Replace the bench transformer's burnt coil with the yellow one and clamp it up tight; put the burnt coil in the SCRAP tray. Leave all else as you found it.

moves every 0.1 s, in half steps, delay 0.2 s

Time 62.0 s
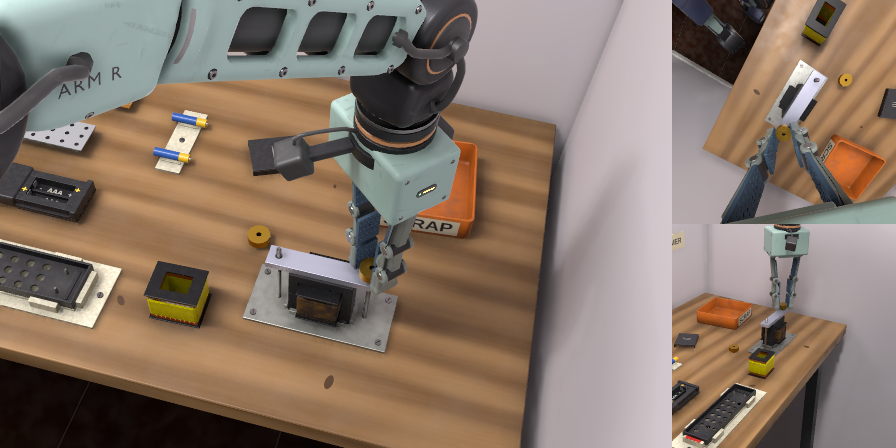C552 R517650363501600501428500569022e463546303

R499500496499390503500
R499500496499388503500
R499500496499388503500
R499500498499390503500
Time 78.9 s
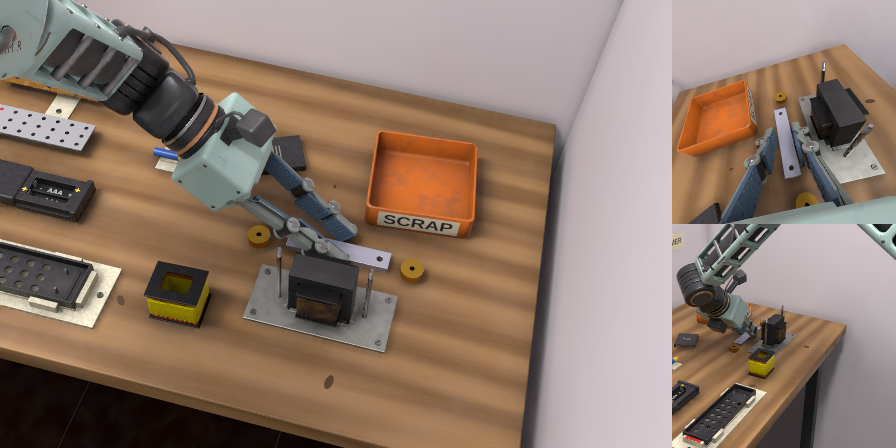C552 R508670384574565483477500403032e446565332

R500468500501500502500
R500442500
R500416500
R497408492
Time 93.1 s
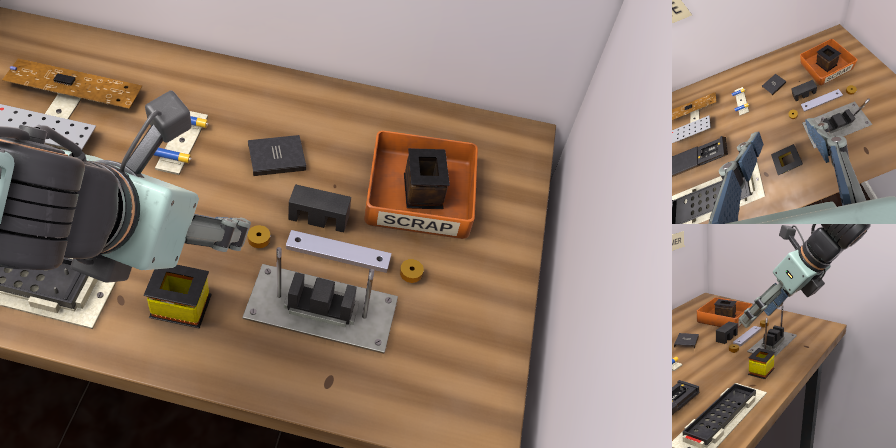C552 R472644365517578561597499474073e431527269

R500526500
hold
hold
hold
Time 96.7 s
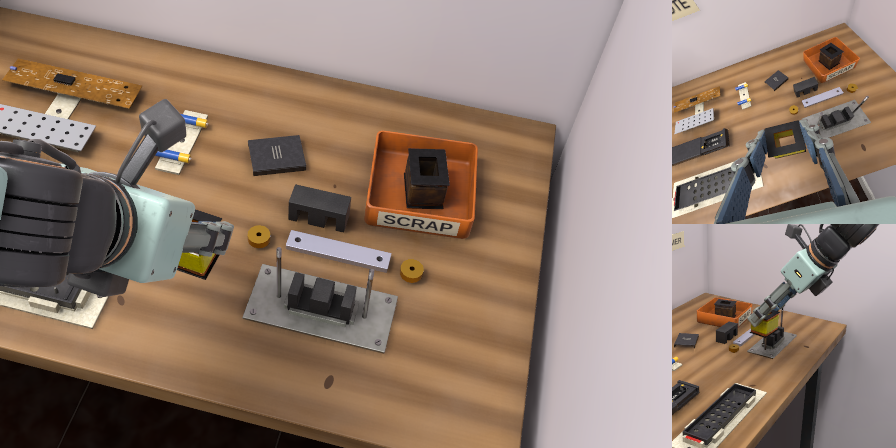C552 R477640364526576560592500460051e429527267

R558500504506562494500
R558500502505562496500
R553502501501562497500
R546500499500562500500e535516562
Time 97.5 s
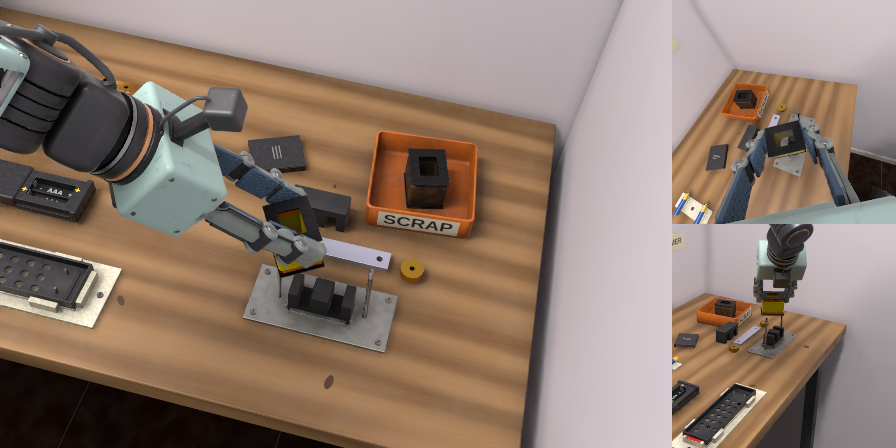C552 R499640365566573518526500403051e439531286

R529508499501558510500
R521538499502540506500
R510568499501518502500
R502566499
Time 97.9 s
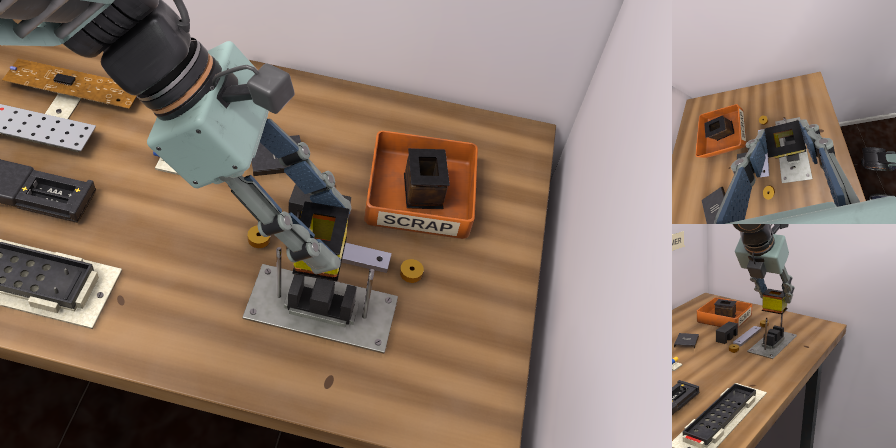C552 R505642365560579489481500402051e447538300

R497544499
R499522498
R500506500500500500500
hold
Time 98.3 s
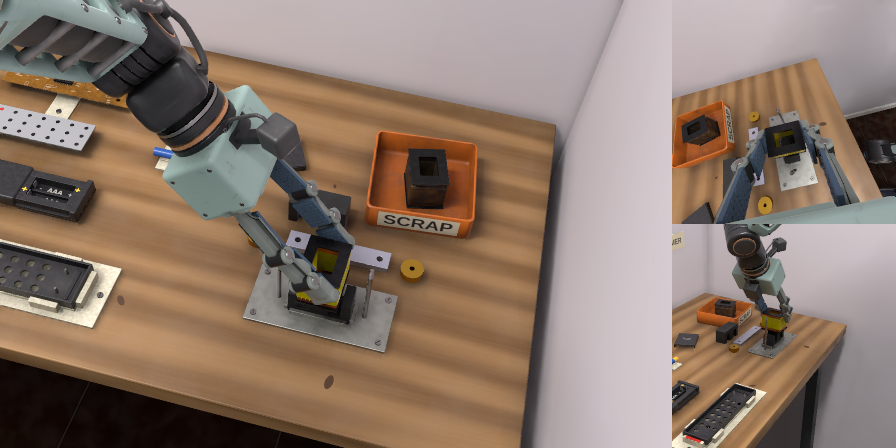C552 R506654365560579486477500403051e450544308

hold
hold
R500502500
R500506500
R500510500
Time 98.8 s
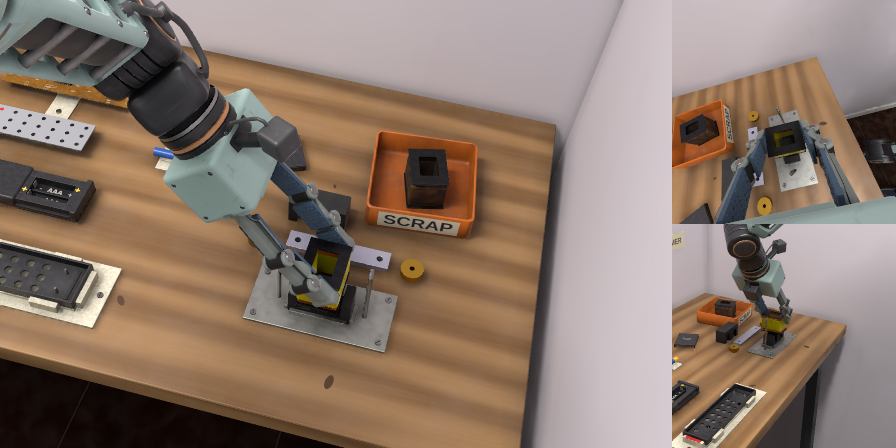C552 R506655365560579486477500403051e451544309

R500510500
R500510500
R500508500
R500508500
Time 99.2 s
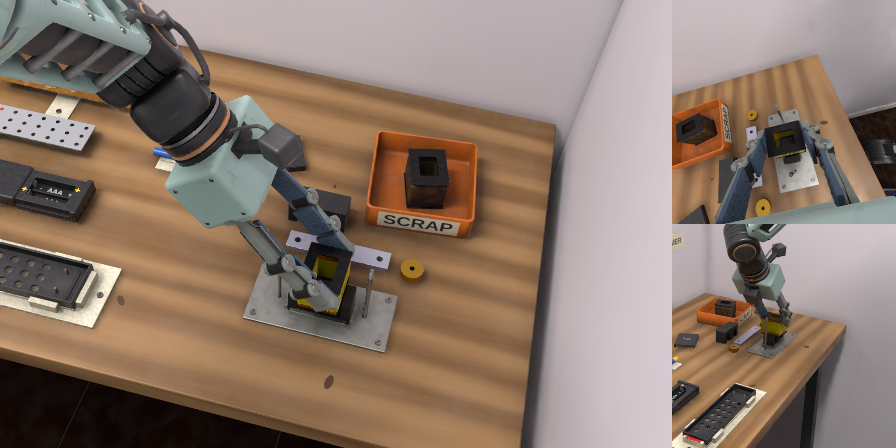C552 R506657365560579486477500403051e451545310

R500508500
R500510500
R500510500
R500510500
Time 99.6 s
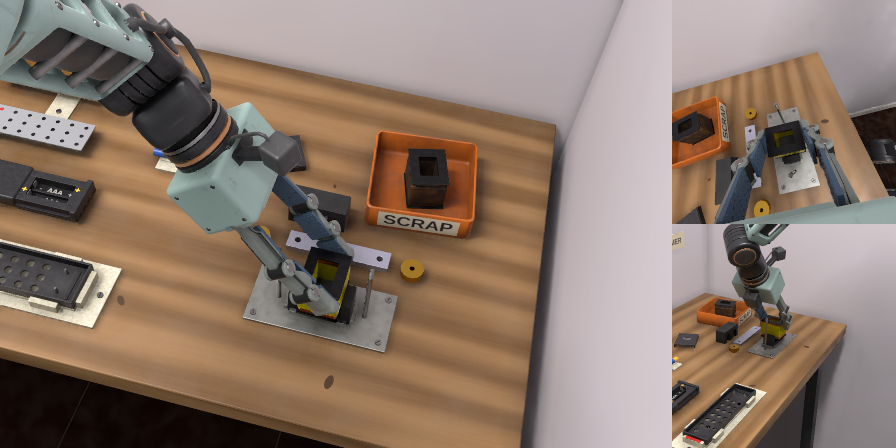C552 R506660365560579486477500403051e451546311

R500508500
R500508500
R500510500
R500500500
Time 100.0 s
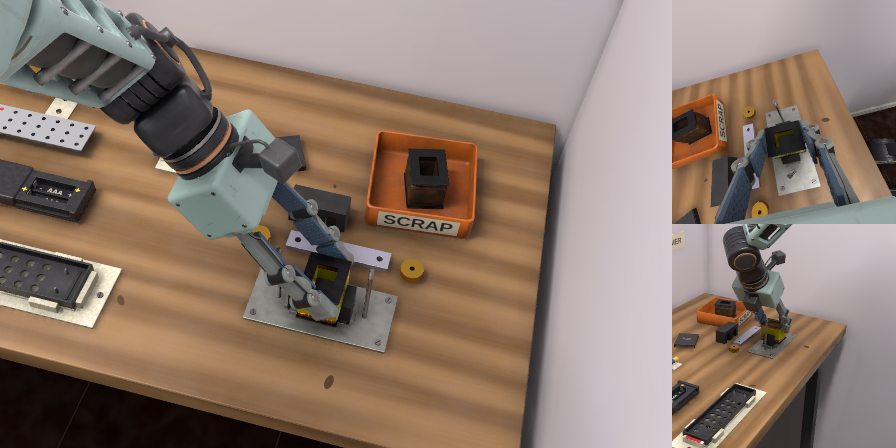C552 R506661365560579486477500403051e452547312

hold
hold
hold
hold
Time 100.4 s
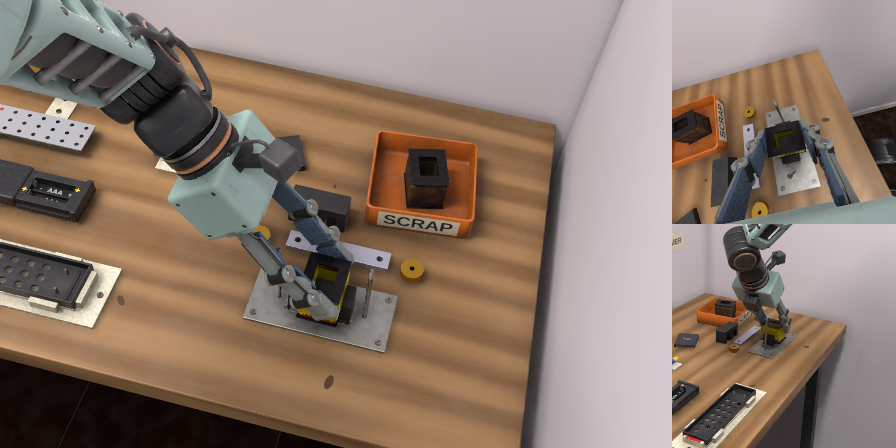C552 R506661365560579486477500403051e452547312

hold
R500500500500500500514
hold
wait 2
R500494500
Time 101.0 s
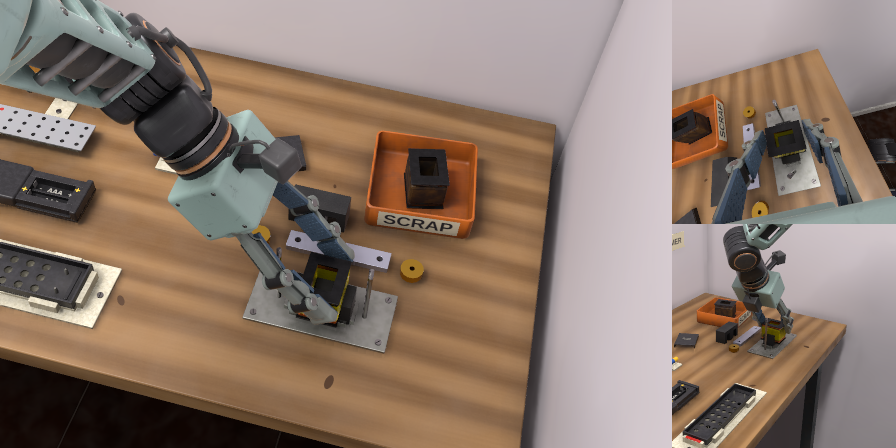C552 R506661365560579486477500403065e452547312

R500470500
R500444506499500498500
R497434528498500494500
R492442558498500488483
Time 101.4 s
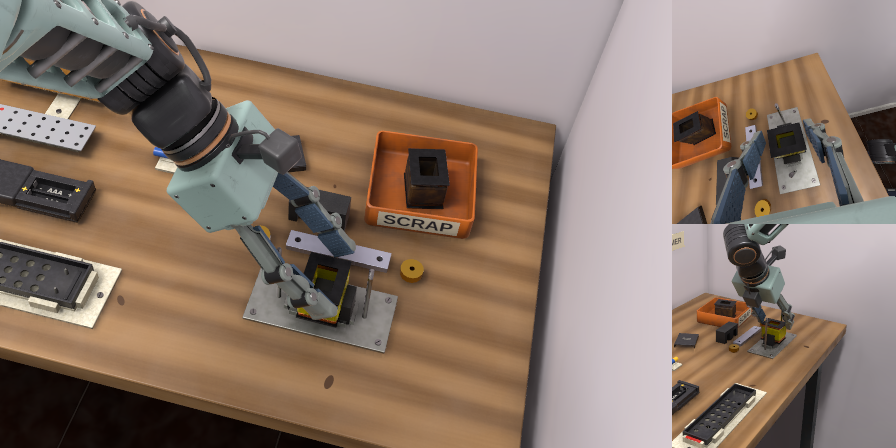C552 R507657365560579486477500403065e451545311

R488470584496500480500
R486496602494500477500
R486516608494498475500
R487524595494498477500
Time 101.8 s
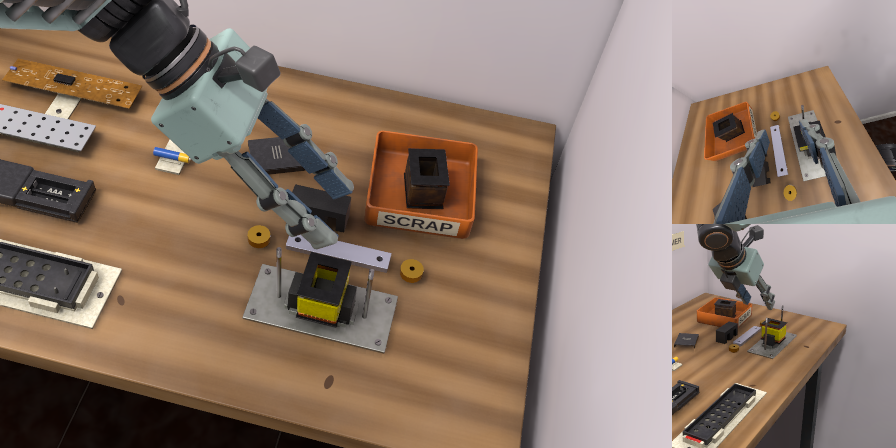C552 R504647382569570484477500403048e447551320

R491538556497498486500
R497544522500498494500
R501528504
R500510500
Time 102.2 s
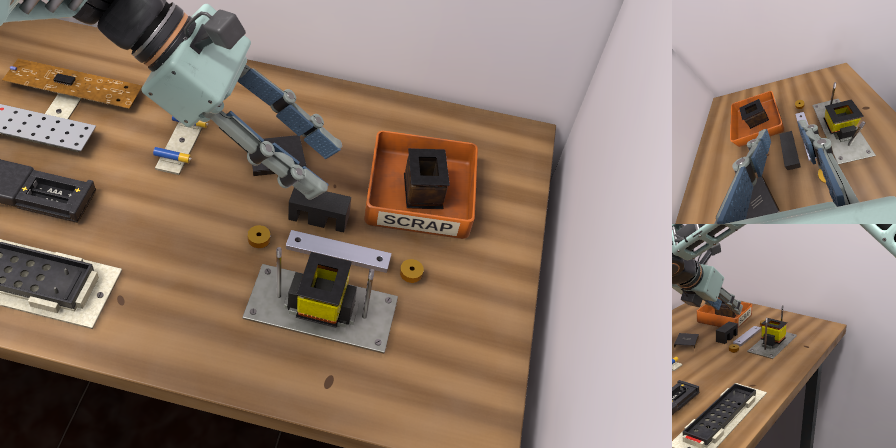C552 R502654396576562482477499403048e444566334

hold
hold
R500514500500500500492
R500528500
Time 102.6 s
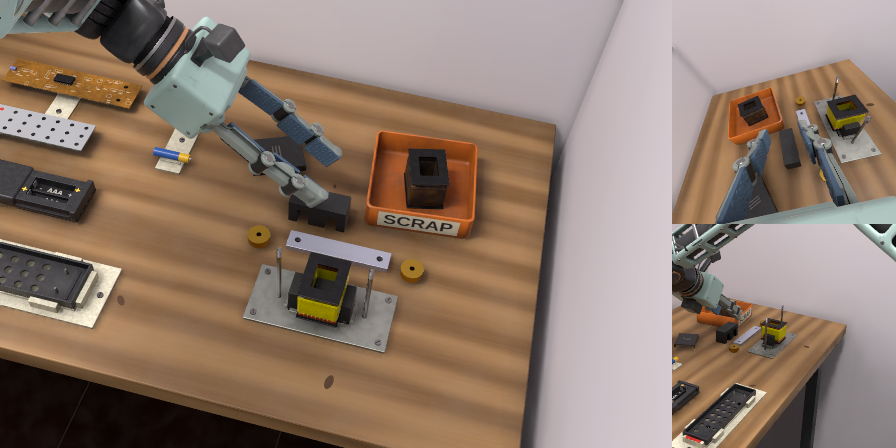C552 R502655396577562483478500402048e444566334

R500532500
R499530498
R499524498
R499520498
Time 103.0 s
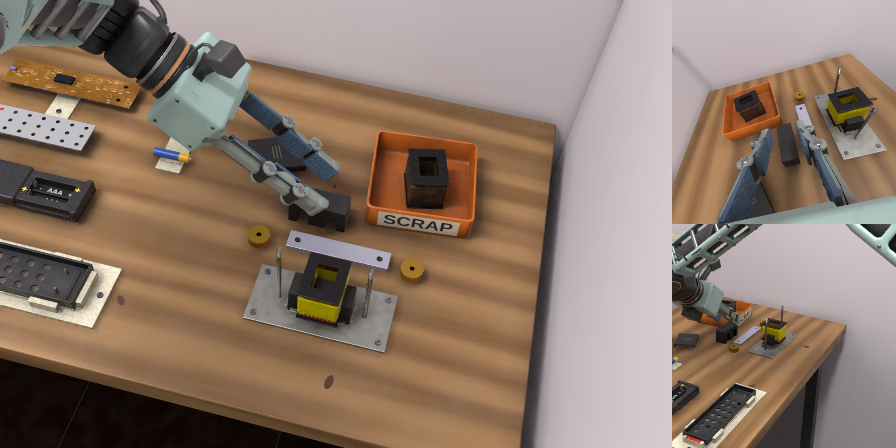C552 R502662396577562482478500402040e444569336

R500512500
hold
hold
R500498500502500499469
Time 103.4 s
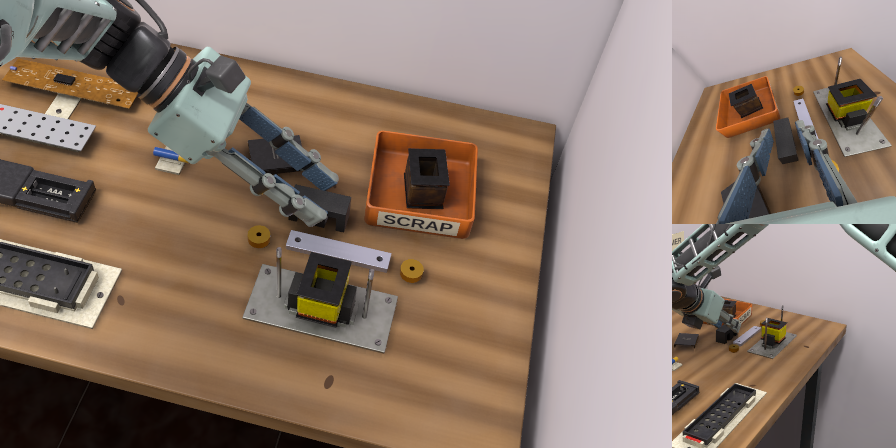C552 R502665395577562482478500402040e444571337

hold
hold
hold
hold
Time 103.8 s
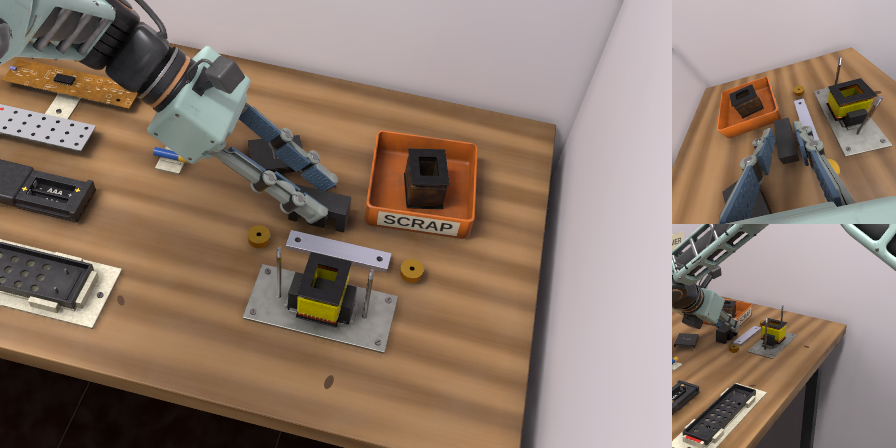C552 R502664396577562483478501402027e444570337

hold
hold
hold
R500480500
R500456500
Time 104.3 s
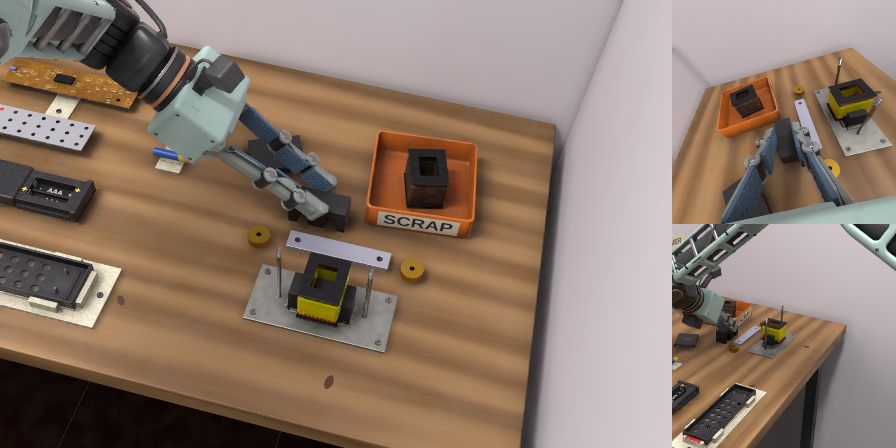C552 R502664396577562483478500402026e444570337

R500428500
R501412497e504458469
R502410487
R503420470
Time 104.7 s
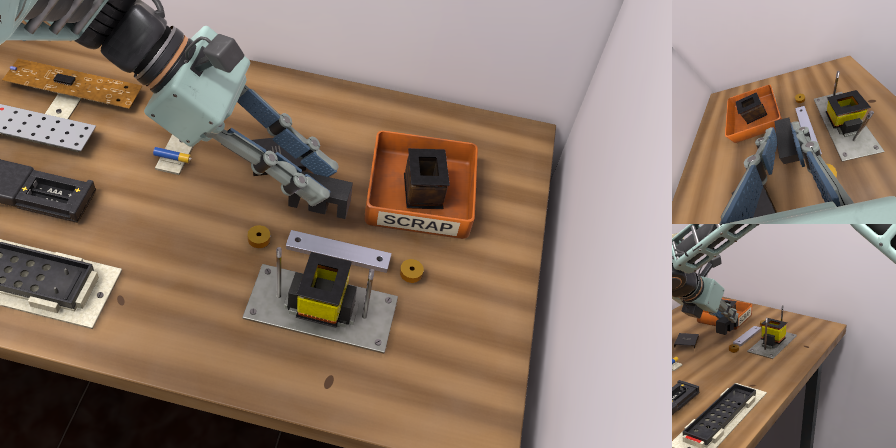C552 R502653395577562483478500402026e444563332

R501452441
R503482415
R505496401
R504502404498502501500
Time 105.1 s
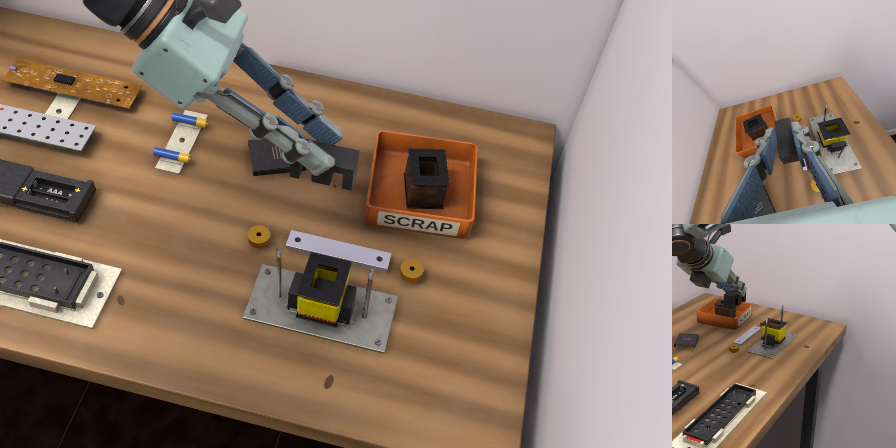C552 R502640388577562483478501402026e443554324

R504522425
R503540451
R501544478
R498534494
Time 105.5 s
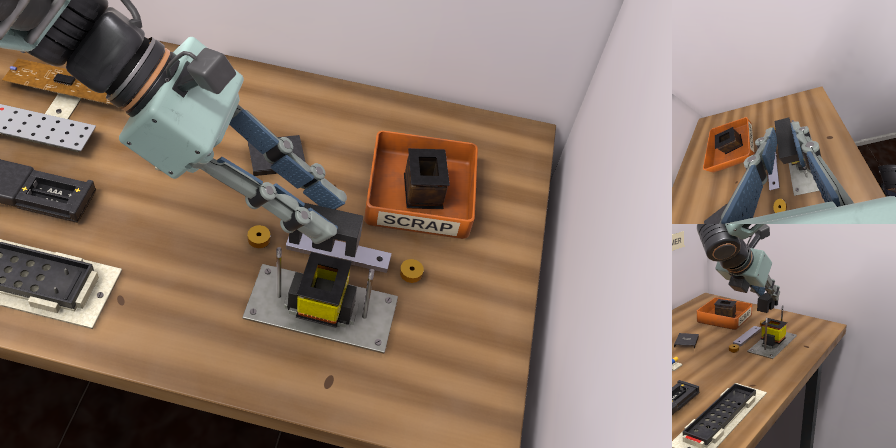C552 R503641368577561484479501402026e442544312

R498518501
hold
R500498500
hold
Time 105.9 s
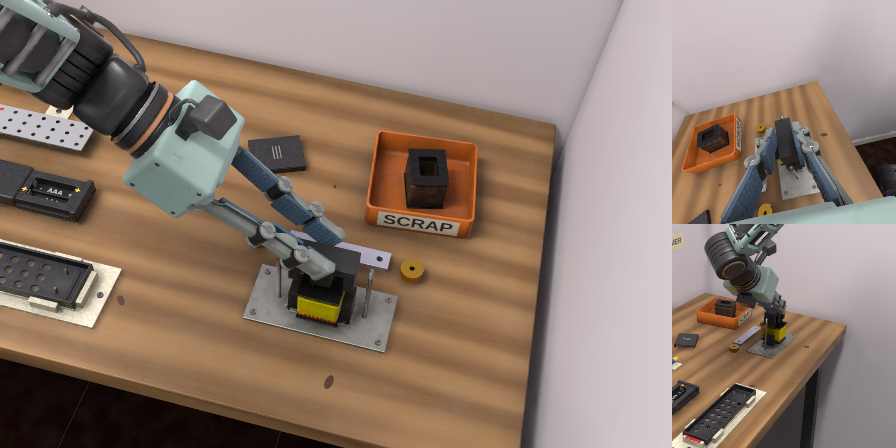C552 R504649366577561483478500402026e443546315

hold
R500502500
R500508500
R498510501
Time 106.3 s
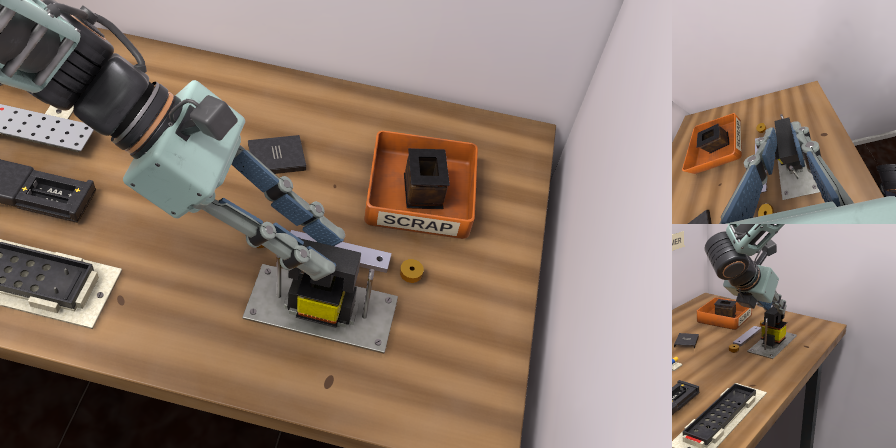C552 R504649366577562483478500402026e443546315

R498510501
R500508500
R500510500
R500508500
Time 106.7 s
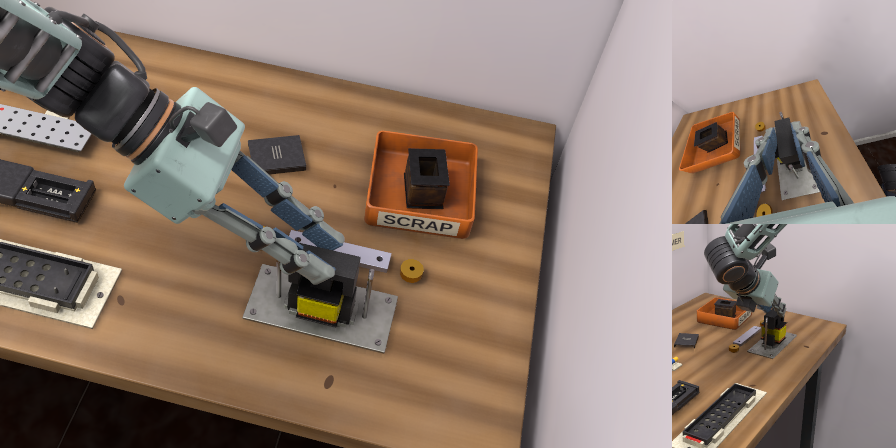C552 R503651366577561483478500402026e443547316

R498508501
R498510501
R500510500
R499510498
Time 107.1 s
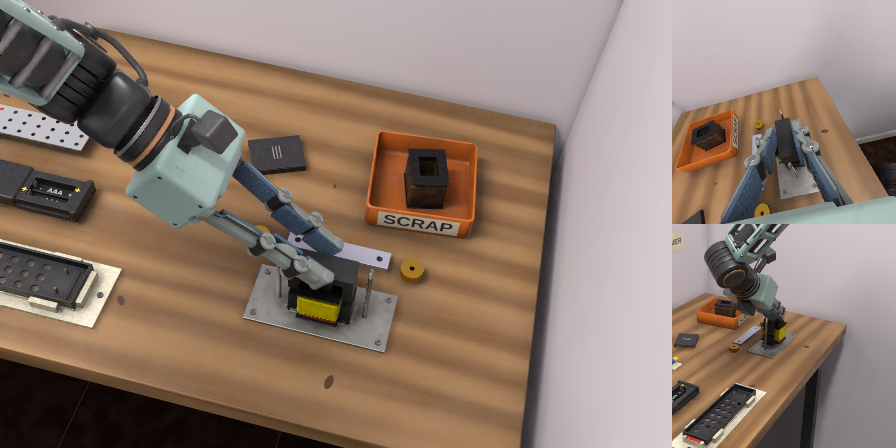C552 R503653366577561483478500402026e443548317

R499508498
R500508500
R500508500
R500500500
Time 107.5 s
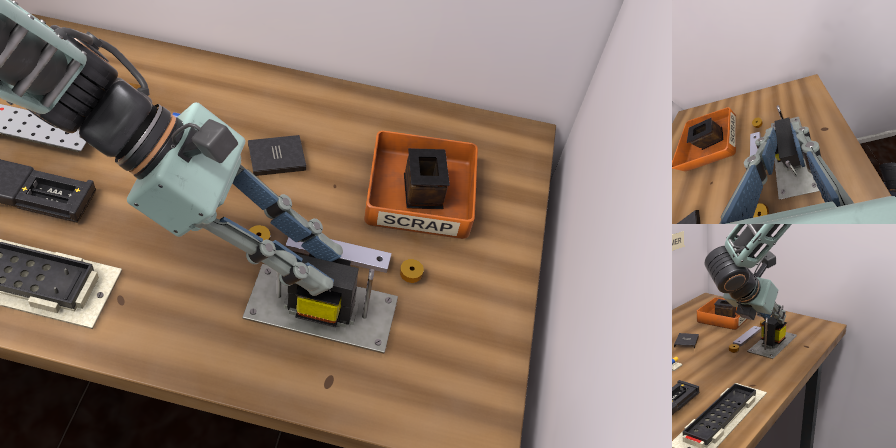C552 R503655366577561483478500402026e443549318

hold
hold
hold
hold
hold
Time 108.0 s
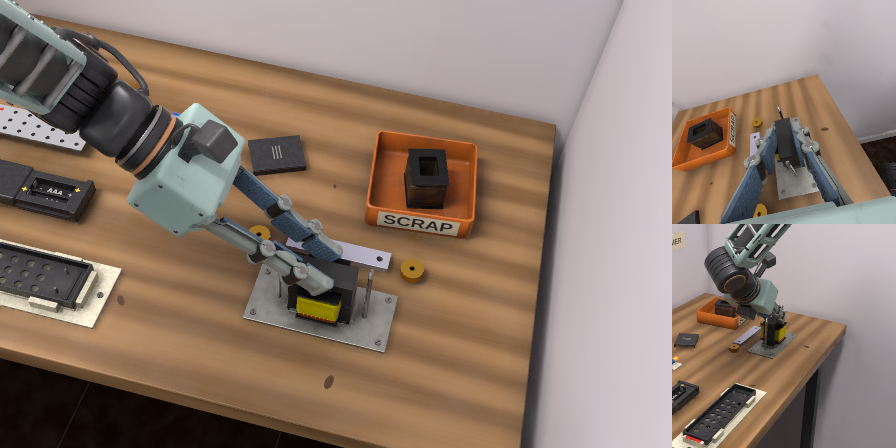C552 R503655366577561483478500402026e443549318

R500500500500500500515
hold
hold
hold
R500496500
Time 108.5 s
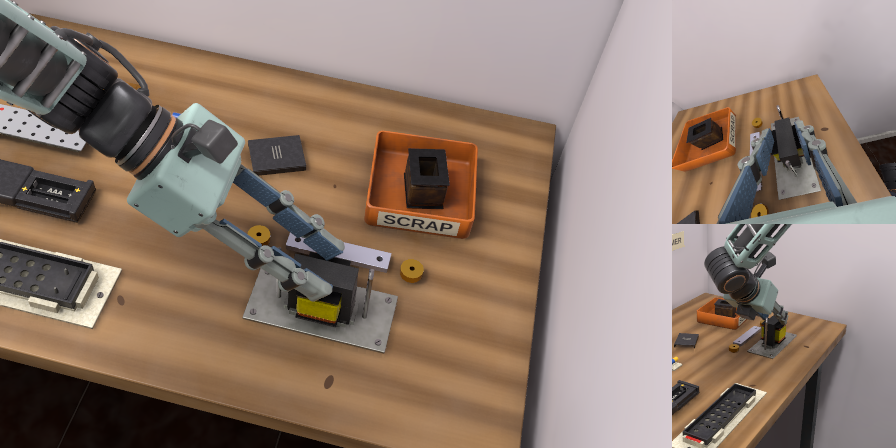C552 R503655366577561483478500402041e443549318

R501472502
R503452509
R510462543501500502500
R520490578501502504503
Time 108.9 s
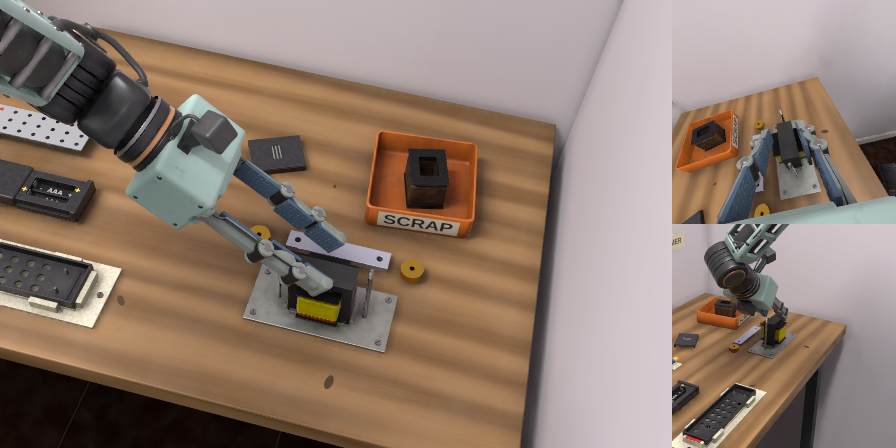C552 R504650366577561483478500402041e443547316

R522528583
R518554566
R508560535500498500500
R501552510
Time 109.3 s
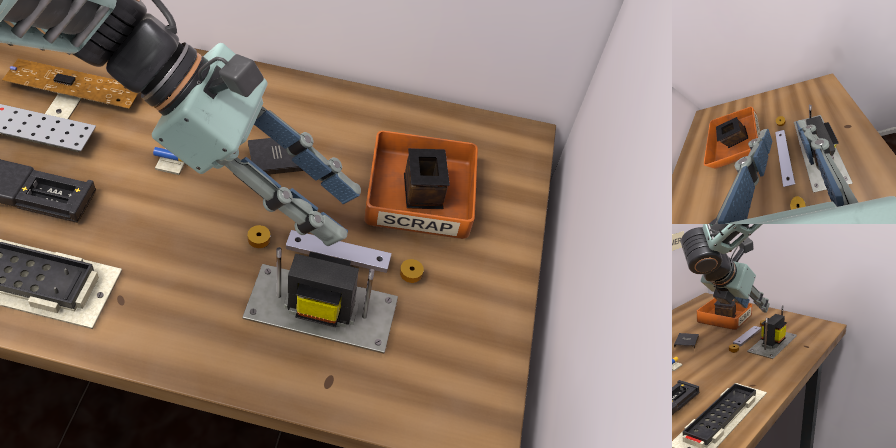C552 R508654382575563482477500403044e446557326

R500530500
hold
hold
hold
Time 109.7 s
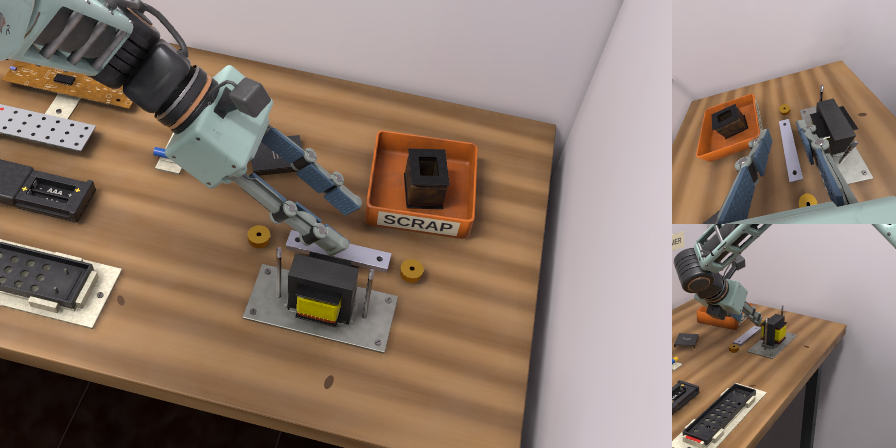C552 R508661384576563482477500403044e446561329

R500524500500500500492
R500544500
R500544500
R499530498
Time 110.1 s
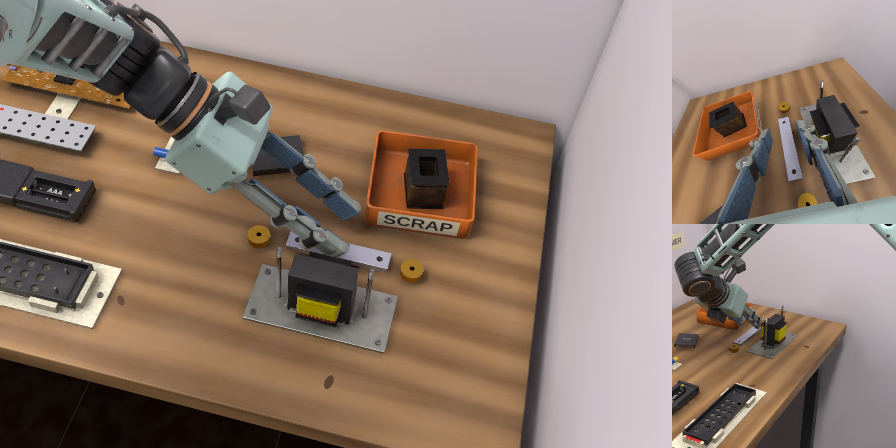C552 R508664384576563482477500403037e447562330

R500516500
R500506500
hold
R500500500500500500474
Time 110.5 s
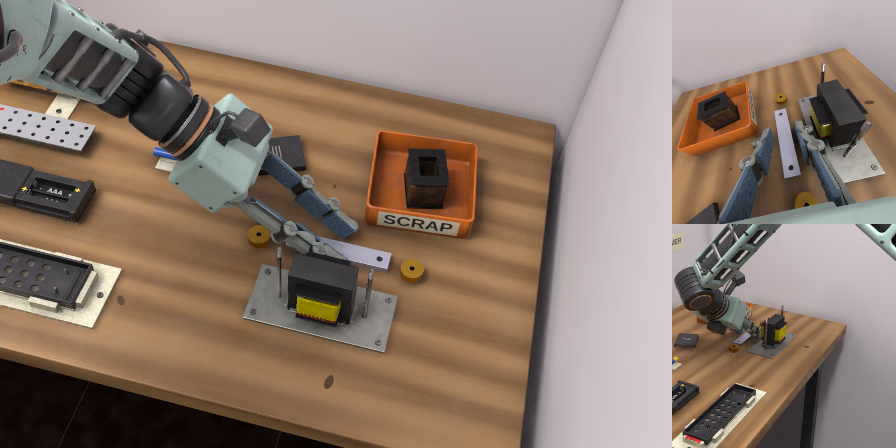C552 R508670384576563482477500403036e447566333

hold
hold
hold
hold
hold
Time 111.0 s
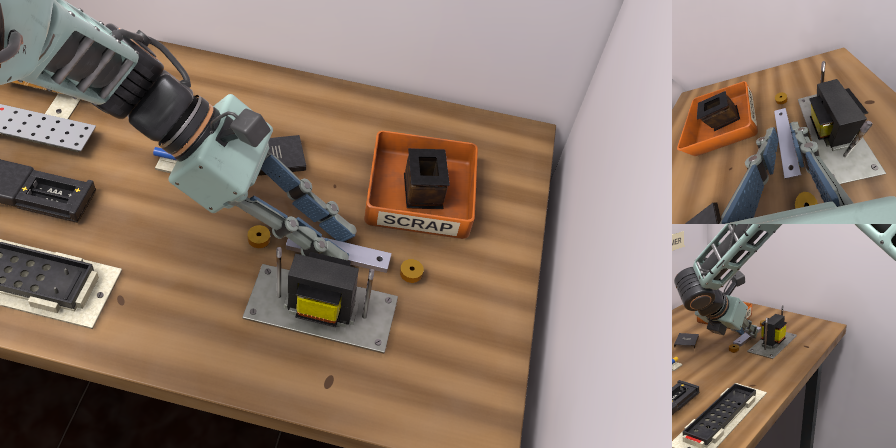C552 R508670384576563482478500403021e447566333

hold
hold
R500476500
R500448500
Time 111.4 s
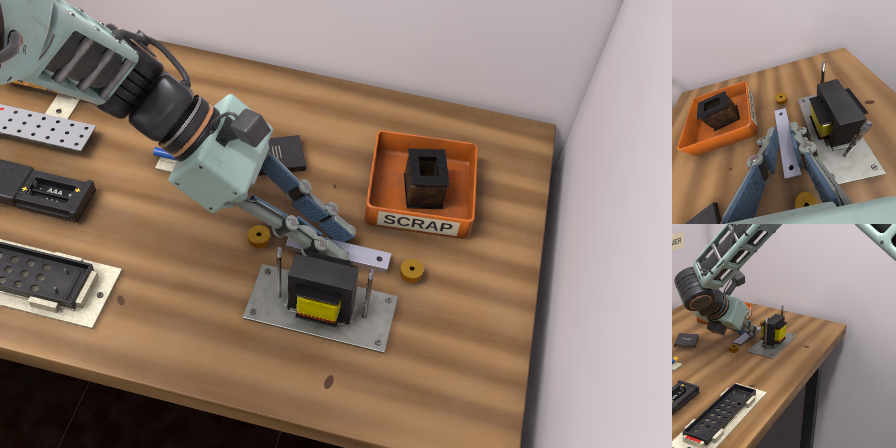C552 R508670384576563482477500403021e447566333

R500420500
R499404496
R495410478e496446451
R489426455
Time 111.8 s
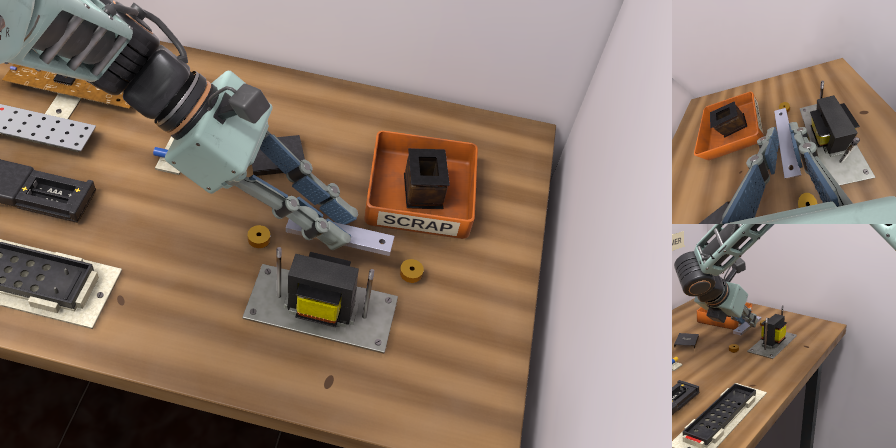C552 R508660384576563483478500402021e446560329

R485458431
R481488418
R487510437
R494518470
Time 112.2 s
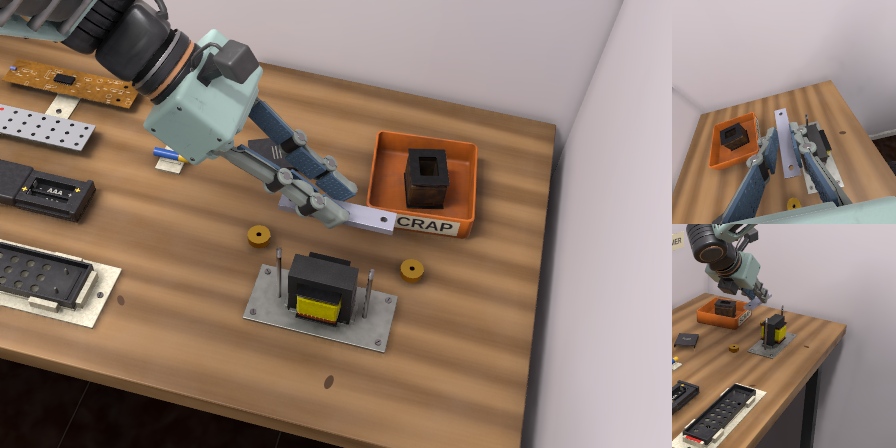C552 R506644374576563483478500402021e444548317

R497514491
hold
R500500500
hold
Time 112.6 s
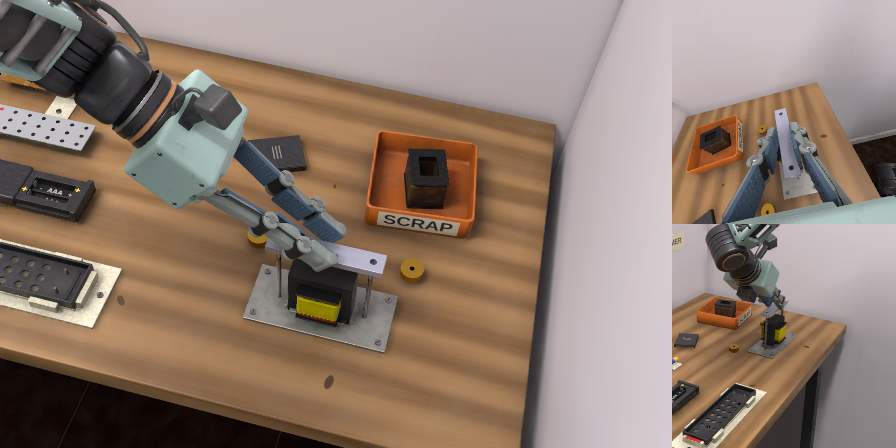C552 R504646366576563482478500403021e443545313

hold
hold
R500502500
R501506502
R501510502
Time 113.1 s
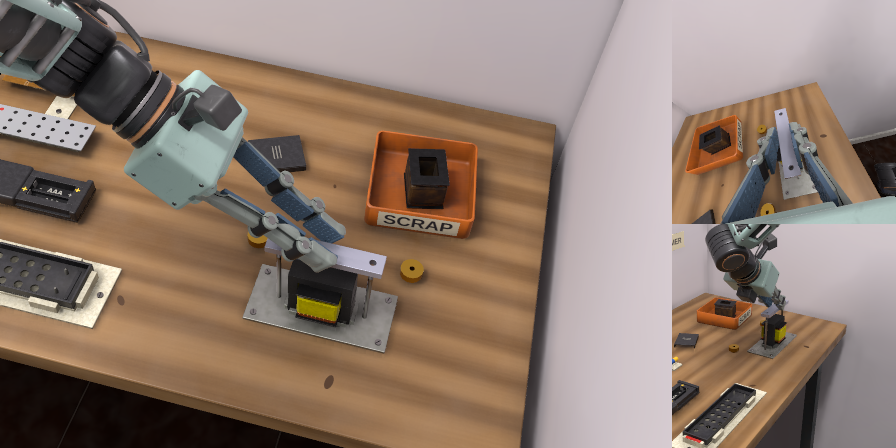C552 R504646366576563482478500403021e443545313

R500512500
R500512500
R498510501
R498510501
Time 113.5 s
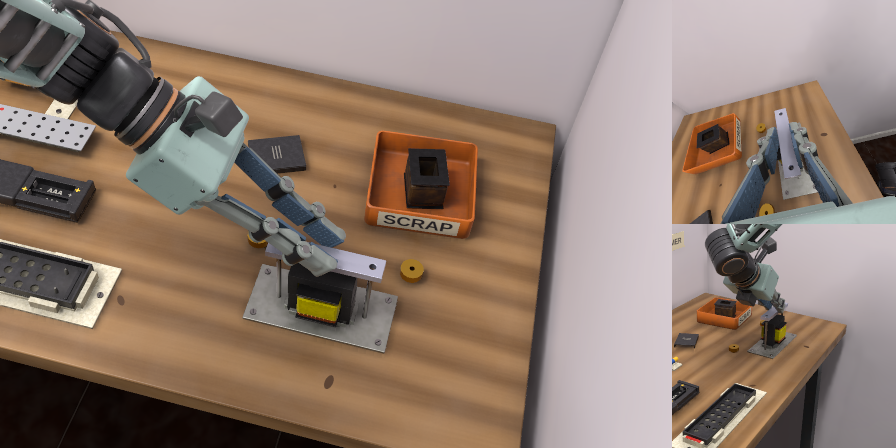C552 R504649366576563482477500403021e443546315

R500512500
R500512500
R500510500
R500510500
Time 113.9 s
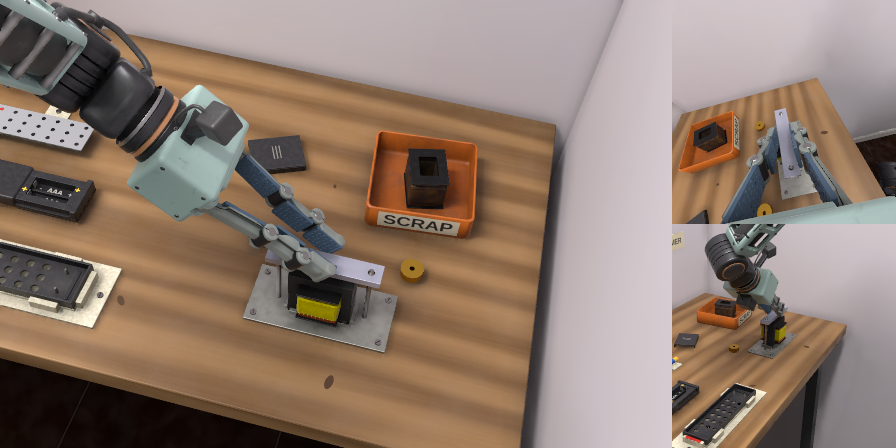C552 R504651366576563482477500403021e443547315

R500512500
R500508500
R500500500
hold
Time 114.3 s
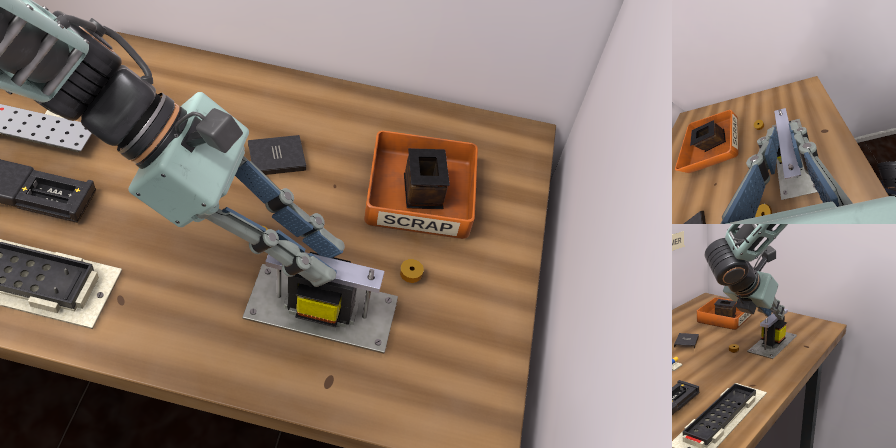C552 R504653366576563482477500403021e443548317

hold
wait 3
R500500500500500500515
hold
hold
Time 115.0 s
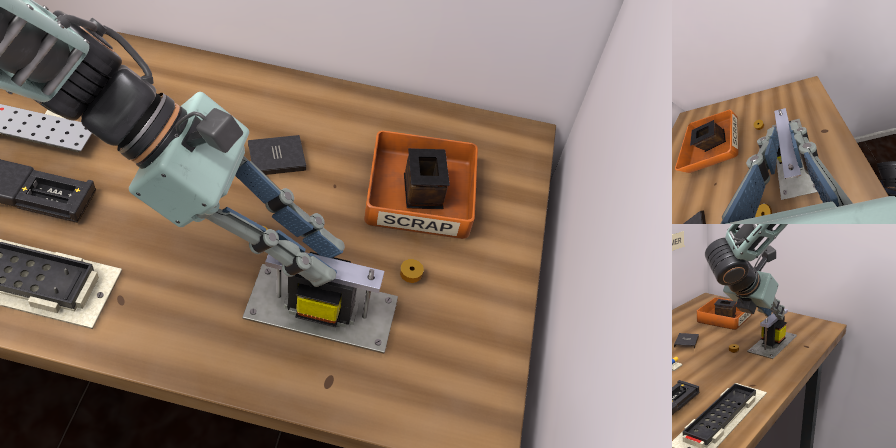C552 R504653366576563482478500403021e443548317

hold
R500496500
R500476500
R497456503501500504500
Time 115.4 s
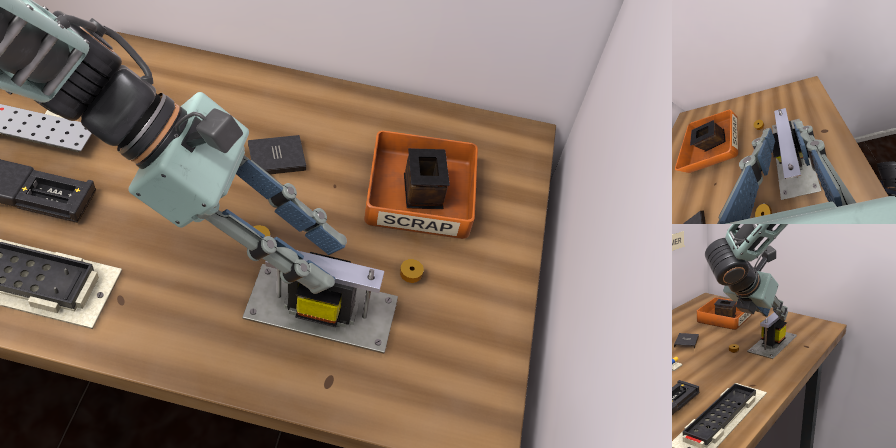C552 R504653366576563482478500403036e443548317

R488456515506504519500
R480466528510506535508
R473482539511508547500
R468498542513508552500
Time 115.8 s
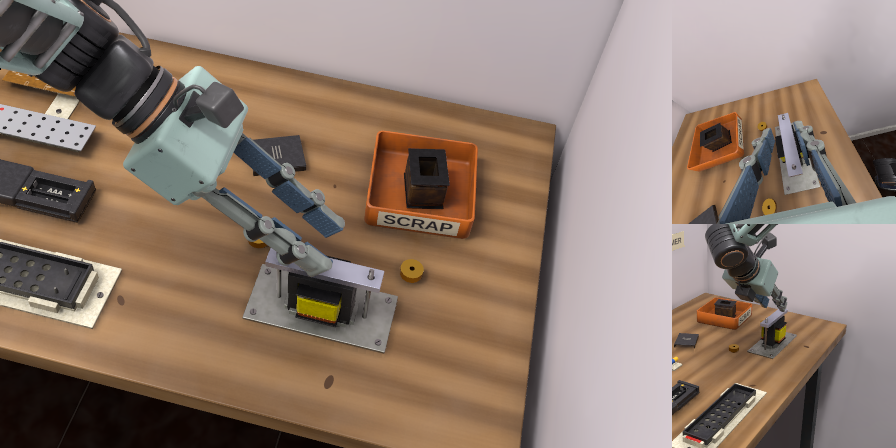C552 R503646367572567483477500403036e443544311

R468506544516508554500
R468508544516508556500
R467516545518510555500
R468528542517510551500
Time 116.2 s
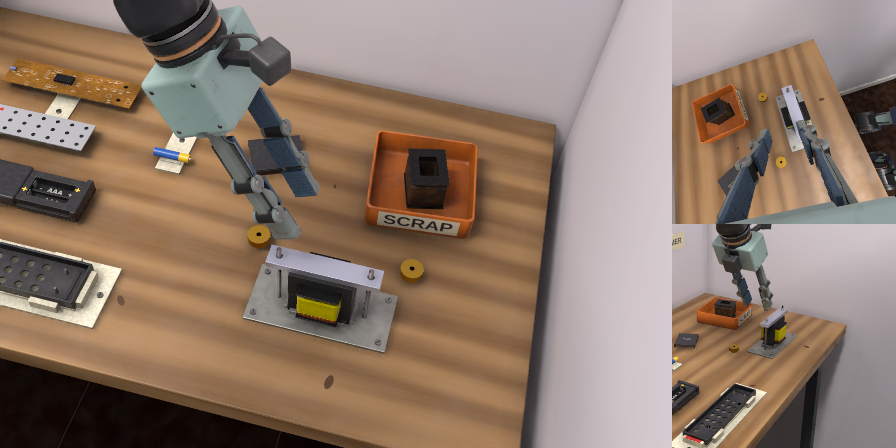C552 R495644377536593489471500404044e454544307

R475554532515510539500
R484574520510510524500
R492568507504508513500
R496548501
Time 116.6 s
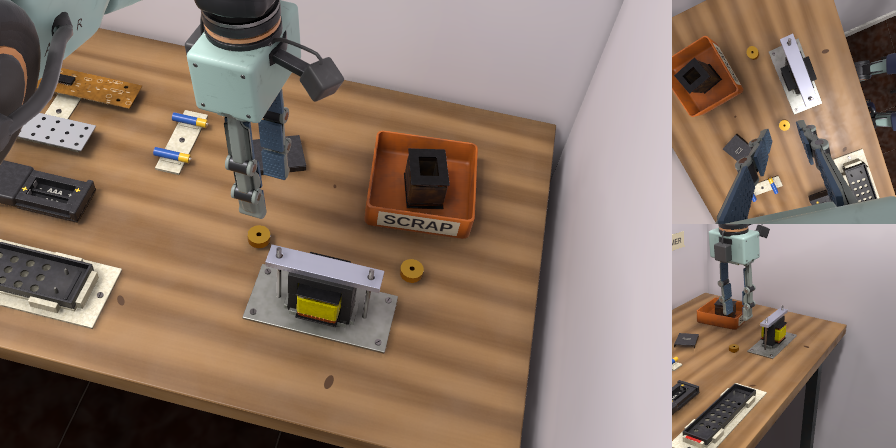C552 R489650385505600498465500406044e463549308

R499526498
hold
hold
hold
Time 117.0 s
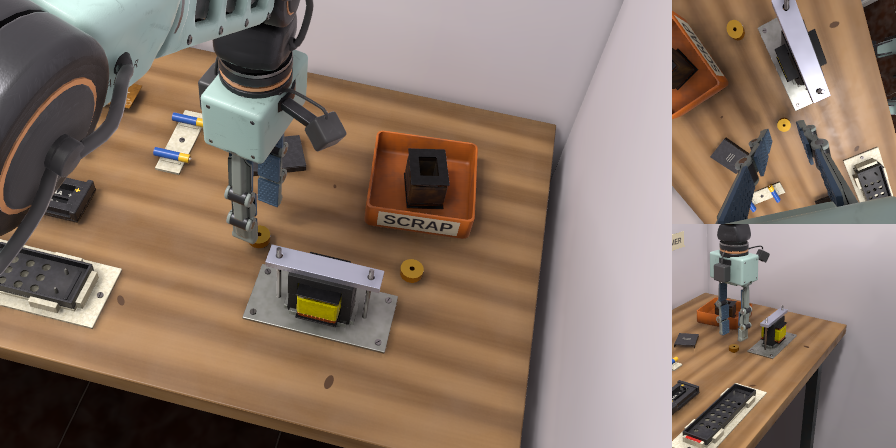C552 R488661386499600500462500408044e467553311

R502514499500500500492
R501530497
R499534498
R499526498
